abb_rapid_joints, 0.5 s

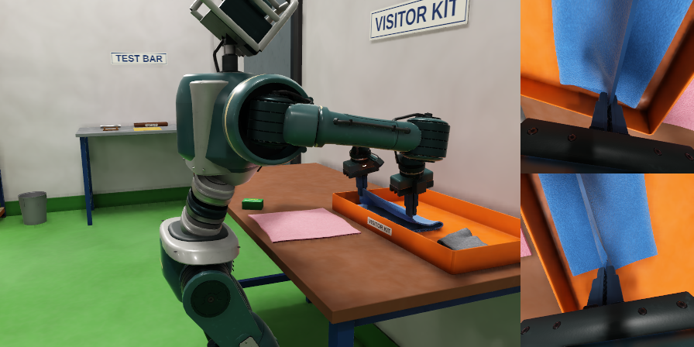R joints 82 19 -95 79 -100 67 -27, 551 -28 74, 19 18 -97, 98 -4 19, 2. L joints 80 39 -92 86 -112 81 -42, 554 237 70, 19 16 -97, -98 5 -19, 3. Torso joints 409. Base. Camera -249 -1028 434, 32 93 -20, 95 -33 -1
T_ROB_R: MoveAbsJ [82.5,19.2,-95.2,78.7,-100.4,66.8,-27.3], vmax, fine, tool0;
T_ROB_R: g_MoveTo 2.4;
T_ROB_L: MoveAbsJ [79.9,39.0,-91.8,86.0,-112.2,81.1,-42.1], vmax, fine, tool0;
T_ROB_L: g_MoveTo 2.9;
Set_torso [408.9];
Set_base [0.0,0.0,0.0];

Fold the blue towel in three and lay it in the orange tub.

T_ROB_R: MoveAbsJ [78.4,20.9,-95.9,83.0,-97.2,68.6,-26.8], vmax, fine, tool0;
T_ROB_R: g_MoveTo 12.4;
T_ROB_L: MoveAbsJ [76.2,40.7,-93.2,89.5,-108.6,84.2,-39.6], vmax, fine, tool0;
T_ROB_L: g_MoveTo 17.9;
Set_base [0.0,0.1,0.0];
